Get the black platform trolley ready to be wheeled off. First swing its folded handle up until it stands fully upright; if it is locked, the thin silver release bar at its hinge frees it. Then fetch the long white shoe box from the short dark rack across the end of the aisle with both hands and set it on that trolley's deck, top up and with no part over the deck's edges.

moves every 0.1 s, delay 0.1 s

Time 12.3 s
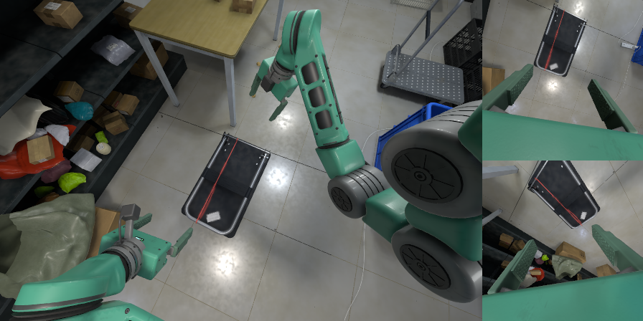C569 R517629351476597498557513419104e568605273 L454623254513590541595500470104e510612176 E432569

hold
B503502499
B512508497
B523516495
B533524493
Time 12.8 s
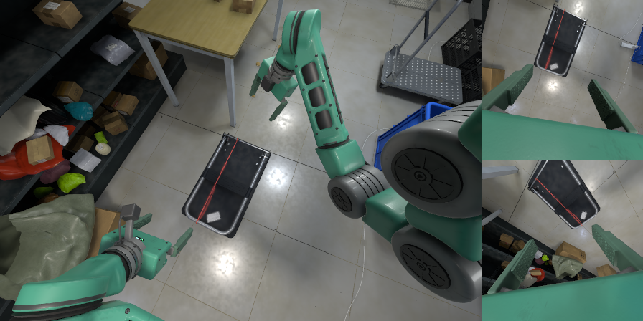C569 R518629351476597498557513419104e569605273 L455623255513590541595500470104e511612176 E432569

B541530491
B547533490
B549534489
B548533489
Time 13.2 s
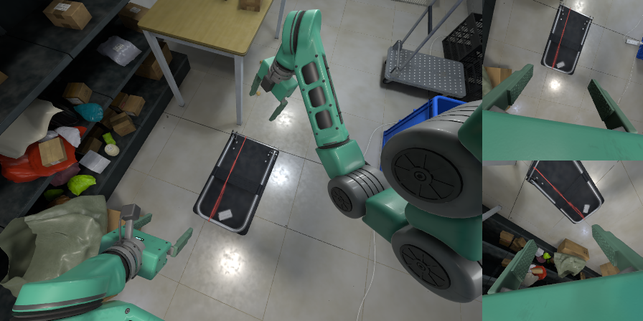C569 R517629351476597498557513419104e571605274 L454623254513590541595500470104e513612176 E432569

B544531490
B539527492
B530521494
B520514496
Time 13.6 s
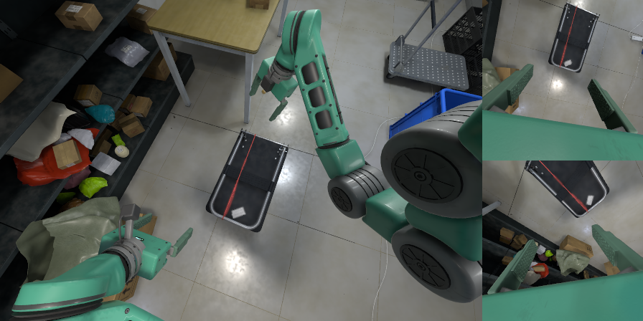C569 R517629351475597498557513419104e571605274 L454623254513590541595500470104e512612176 E432569

hold
hold
hold
hold
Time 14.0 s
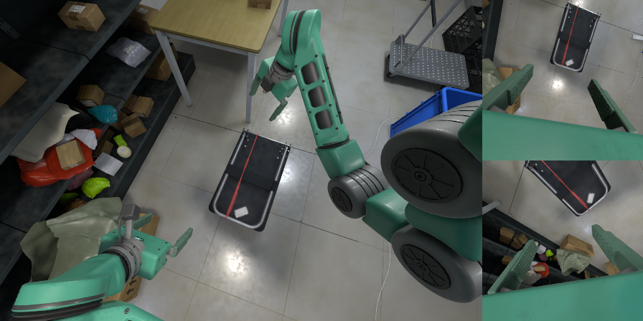C569 R517629351476597498557513419104e568605273 L454623254513590541595500470104e510612176 E432569

hold
hold
hold
hold
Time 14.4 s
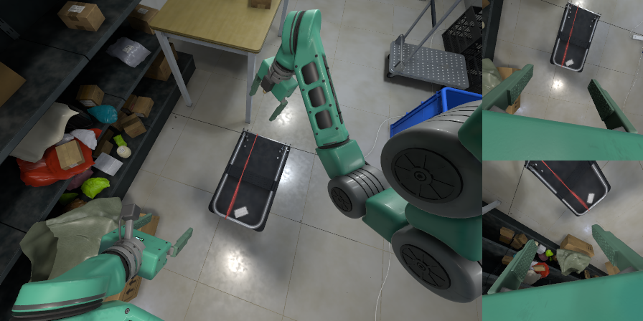C569 R517629351476597498557513419104e568605273 L454623254513590541595500470104e510612176 E432569

hold
R500501500 L500501500
R500504500e500504500 L500504500e500504500
R500508500e500509500 L500508500e500509500
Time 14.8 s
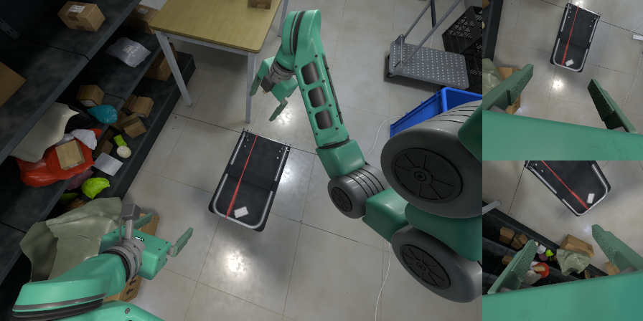C569 R517629351476597498557513419104e568605273 L454623254513590541595500470104e510612176 E432569

R500513500e500513500 L500513500e500513500
R500517500e500517500 L500517500e500517500
R500522500e500521500 L500522500e500521500
R500526500e500524499 L500526500e501524499
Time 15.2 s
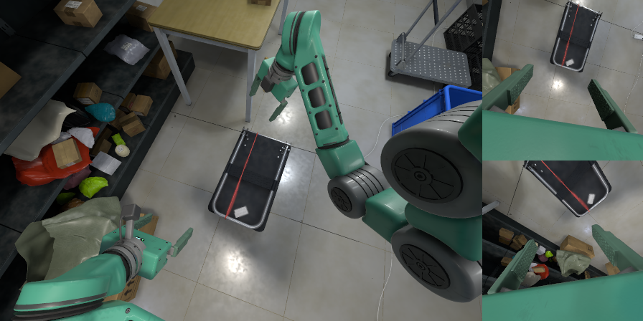C569 R517630351476597498557513419104e568604273 L454624254513590541595500470104e510611176 E432569

R500527500e500525499 L500527500e501525499
R500526500e500524499 L500525500e501524499
R500523500e500523500 L500523500e500523500
R500522500e500523500 L500523500e500523500
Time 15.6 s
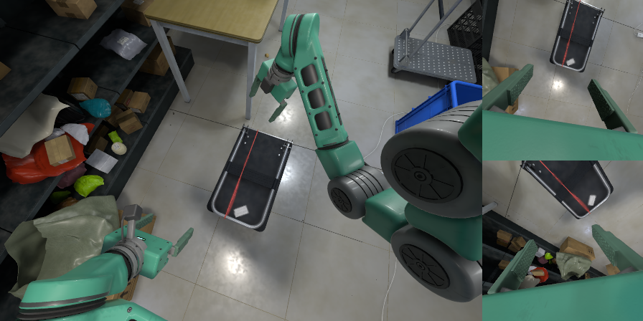C569 R517631351476597498557513419104e568604273 L454625254513590541595500470104e510611175 E432569

R500522500e500523500 L500523500e500523500
R500523500e500523500 L500522500e500523500
R500522500e500523500 L500522500e500522500
R500523500e500523500 L500522500e500522500
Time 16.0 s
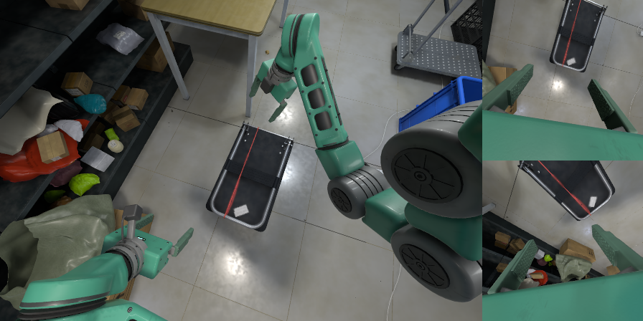C569 R517631351476597498557513419104e568604273 L454625254513590541595500470104e510611175 E432569

R500522500e500522500 L500522500e500522500
R500521500e500521500 L500522500e500522500
R500520500e500521500 L500520500e500521500
R500521500e500521500 L500521500e500521500
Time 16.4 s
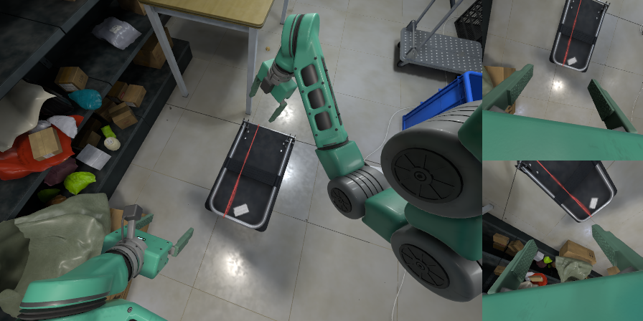C569 R517631351476597498557513419104e568605273 L454625254513590541595500470104e510612175 E432569

R500522500e500522500 L500522500e500522500
R500522500e500522500 L500522500e500522500
R500521500e500521500 L500521500e500522500
R500520500e500520500 L500520500e500521500
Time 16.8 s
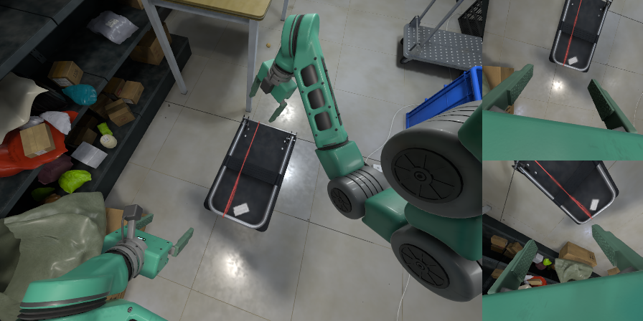C569 R517631351476597498557513419104e569605273 L454625254513590541595500470104e510612175 E432569

R500521500e500521500 L500521500e500521500
R500521500e500522500 L500521500e500521500
R500521500e500522500 L500521500e500521500
R500521500e500521500 L500521500e500521500
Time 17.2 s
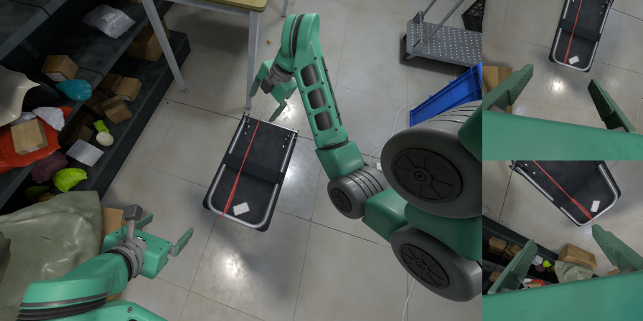C569 R517631351476597498557513419104e568605273 L454625254513590541595500470104e510612175 E432569

R500521500e500520500 L500520500e500521500
R500519500e500519500 L500518500e499520501
R500514500e499517501 L500514500e499518501
R500509500e499512501 L500509500e499512501
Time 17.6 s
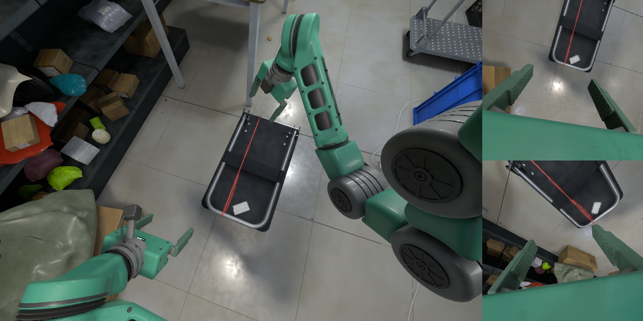C569 R517631351476597498557513419104e568605273 L454624254513590541595500470104e510612175 E432569

Re500506501 L500505500e500506500
hold
L500501500
hold
hold
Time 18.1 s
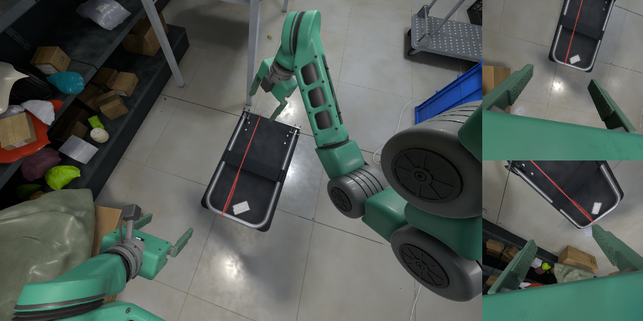C569 R517630351476597498557513419104e568605273 L454624254513590541595500470104e510613176 E432569

R505506504503500497460 L495503496498497501471
R510511509507500494460 L490505492496493502500
R515516514511501492460 L484507487494489504500
R519519519515501490500 L479509482493486506500
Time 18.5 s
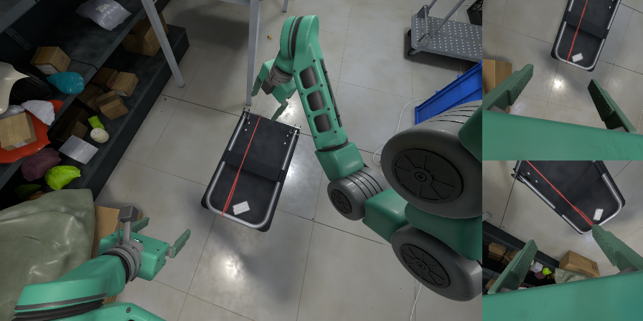C569 R520632354481598504558515420104e569607272 L452625252508592538597501476104e510613175 E432569

R521520525520501488500 L473511476491482508500
R521517530524501487460 L469511470490478509500
R516511533527500488463 L467509466489477510500
R510505535529499491500 L467506464489477511500
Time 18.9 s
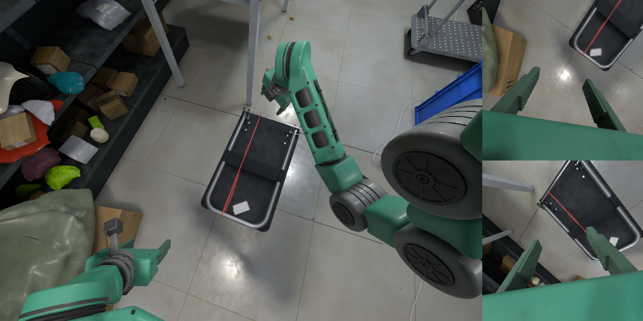C569 R528640365497594534560528426079e572613267 L440629241489596526599511503076e512614174 E432569

R501498532530498495500 L468502463490478512500
R493492529531497497500 L469499461491478514500
R484488523531494500500 L471496459491478515500
R476485516530491502500 L472493458491478515500
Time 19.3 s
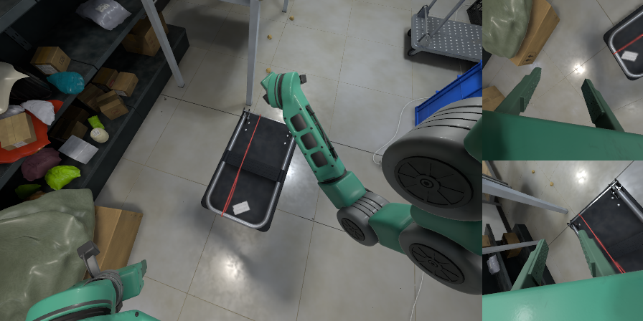C569 R528639378502572570565552445055e578618259 L427630225466594505590530532075e514615172 E432569

R467484508528488504500 L473489457491478516500
R459484499526485506500 L475486457492479517500
R452487488523481508500 L477483457492481518500
R447491478520478508500 L479479456492482519500
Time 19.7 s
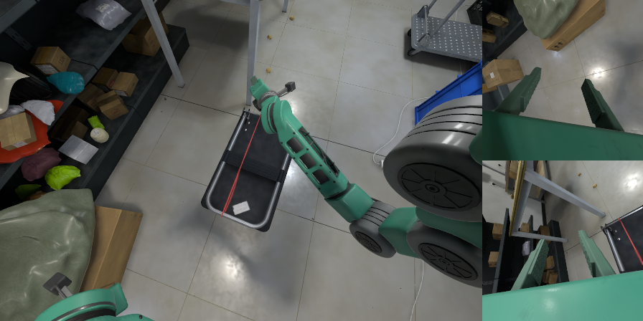C569 R513632380483540590568571482055e586619253 L416625207448583481567554551075e516617170 E432569

R446497469516477507500 L482475457492482520500
R447502463512476506500 L483471458492483521500
R450508458509476505500 L485468460492485521500
R454512455506477504500 L488465462491487522500
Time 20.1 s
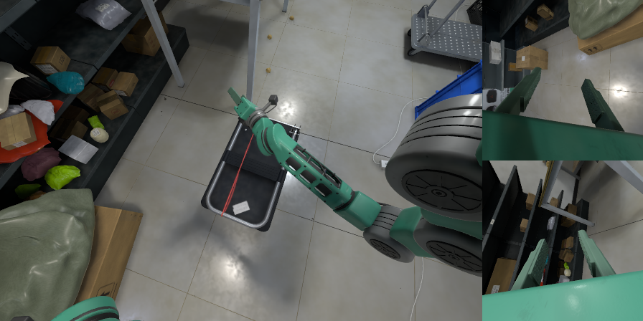C569 R491631366450517585560578519055e594620251 L408614189434562457534575557075e518619168 E432569

R459516453503478502500 L491461465491488523500
R462520450501478501500 L493458467491490524500
R466523449500478500500 L495455471491492525500
R470525449499479499500 L497455476490494524500
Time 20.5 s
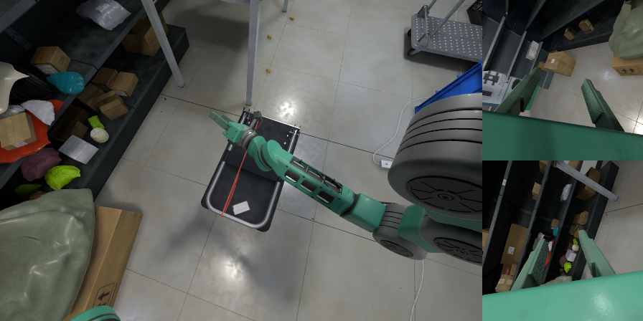C569 R475638346426512566548578539055e599619252 L405597174427532440498587549075e520621166 E432569

R478523457498483498500 L499461484491497520500
R485519466498487498500 L500469491493499516500
R488517470498488498500 L500473494493500514500
R488518469498488498500e499490506 L500472496493500514500
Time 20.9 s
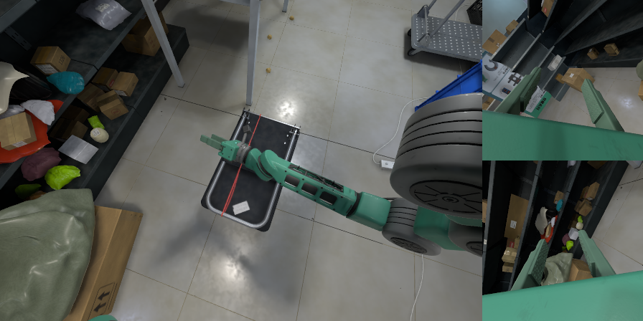C569 R466647330413516547540578548055e601613254 L404581168424504435471588538075e523623165 E432569

R488523462497487496500e503500506 L501466498491502517500e506502496
R489529455497485494500e504502507 L502459502489505519500e508500495
R492532451496484493500e502498508 L503457509487508519500e510501494
R495537449495483492500e500498508 L503459516485511519500
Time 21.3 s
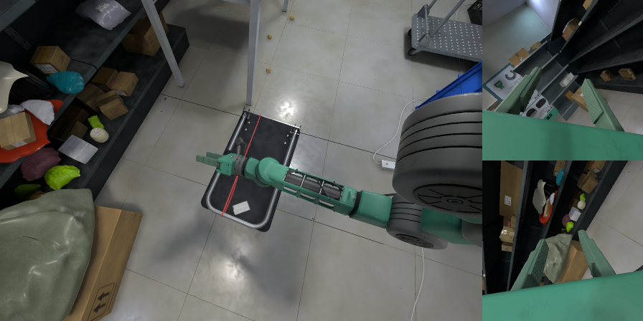C569 R462656313407523529535577552055e602610257 L405565168424476440451583528075e525623163 E432569

R497538449495483492500e499499509 L502463525484514517500
R501540450496483491500e500503509 L500470533483517514500e507501496
R505540451496484489500 L498480539483519510500
R509542452497485488500 L497490543483521506500
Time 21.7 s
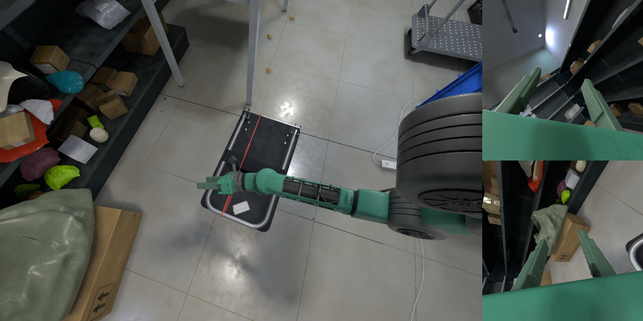C569 R461672291407536504532577556055e602609261 L405550179423447465438576522075e529624161 E432569

R513543455497486487500 L497502546483522501500
R516545457497486486500 L496512547483523496500
R519545461499487485500 L495523545484522492500
R523546463500488484500 L495531542485521489500
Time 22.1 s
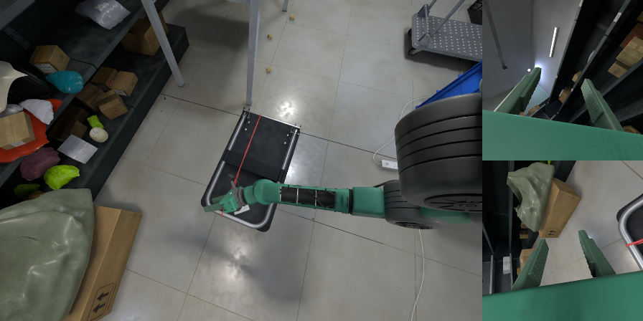C569 R467690273417553485535572560055e600609266 L404552198417444503446581522075e534624159 E432569

R526546468501489484500 L497539538487520487500
R528546472502489484500 L499544534488518485500
R527542478504491485500 L501545527489515484500
R525538484505493486500 L503542521491512485500
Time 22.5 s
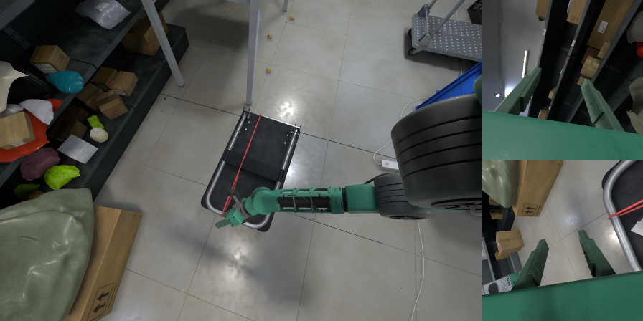C569 R478710260434571474540562568055e596609271 L402568214413465535469593517075e541617157 E432569

R524536488506494487500e512534507 L504540517492511485500
R528541492508493485500 L506546515491511483500
R535551495513493482500 L509554512490511480500
R535555504519494483500 L513560509490510477500
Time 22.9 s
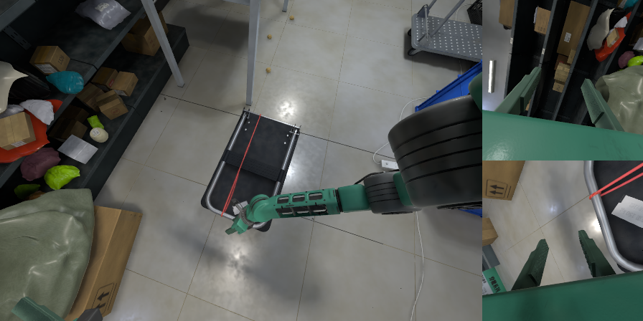C569 R489727255453585477544545578055e596617274 L405587221415491552494600508075e546606155 E432569

R530551512522495486500 L516558506490509477500
R519544518525495491500 L520557502490508477500
R507535520526495497500 L523555498491507477500
R496523517522496502500 L522548496492506480500
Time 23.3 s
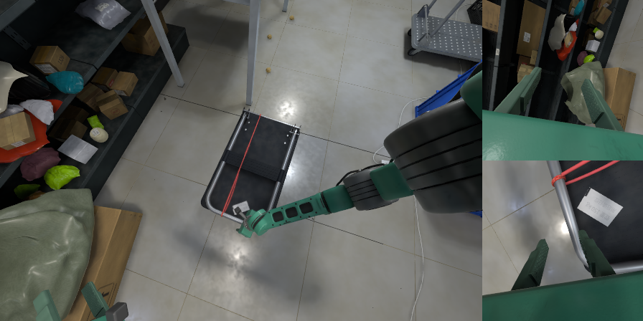C569 R499747260468595504542510590055e587622278 L412612223425525561527596493075e549607155 E432569

R490515512517496504500 L520540495493505483500
R488508507513497505500 L517529495494503487500
R490505504509497505500 L513520496496502490500
R494502501504498503500 L507511498
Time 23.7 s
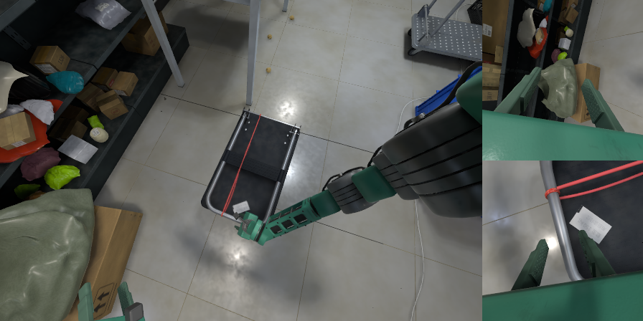C569 R495753264462589524537491592055e578627277 L420627221436547561547587482075e551608156 E432569

L502504500499501498500
hold
hold
L500500500
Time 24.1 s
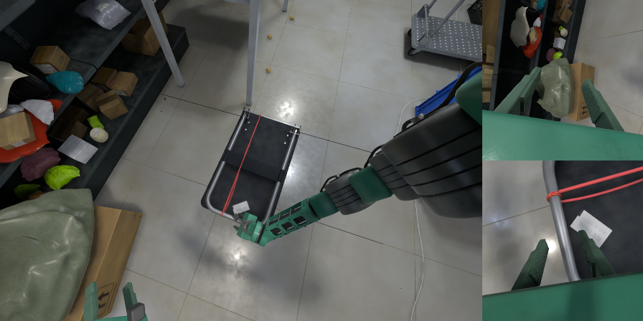C569 R495754265460588526536490593055e576627277 L421629220439550561549585481075e550608156 E432569

R500501500
R499503501
R498504502
R497505502
R498505502
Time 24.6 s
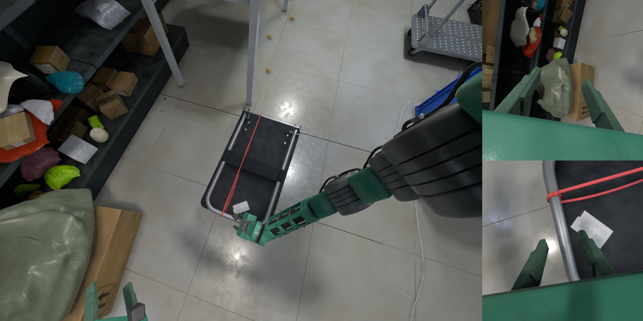C569 R494755265460588525536490593055e575628276 L421629220439550561549585481075e550608156 E432569

R497505502
R498505502
R498505502
R497504502
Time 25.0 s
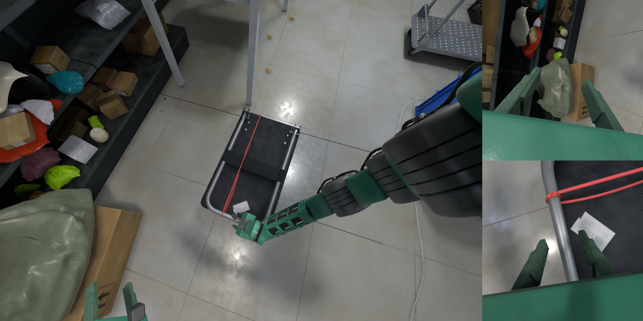C569 R493757266460588525536490593055e574628275 L421629220439550561549585480075e550608156 E432569

R497505502
R498505502
R498505502
R498505502
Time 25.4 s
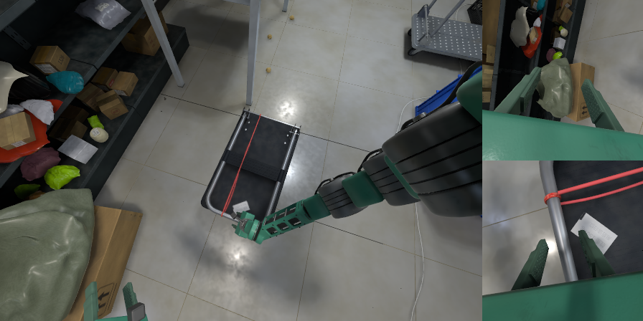C569 R492759267460588525536490593055e571629274 L421629220439550561549585481075e550608156 E432569

R498505501
R498506501
R498505501
R498505502
